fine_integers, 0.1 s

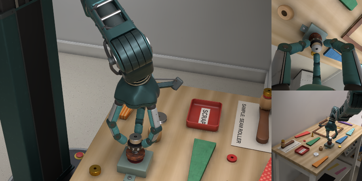R 485 -278 90, 3 -11 -99, 31 -94 12, 39, tips 0 -28 152, 25 14 152, -24 14 152. Base. Camera 853 -910 707, -42 72 -56, 86 51 0
48488,-27781,9003,29890,4751,235,3940,0,-2776,15246,2462,1422,15233,-2409,1391,15218,0,0,0

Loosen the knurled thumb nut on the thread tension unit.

48476,-27841,8988,30390,-3314,-133,4003,0,-2791,15252,2465,1392,15238,-2438,1361,15212,7,0,2
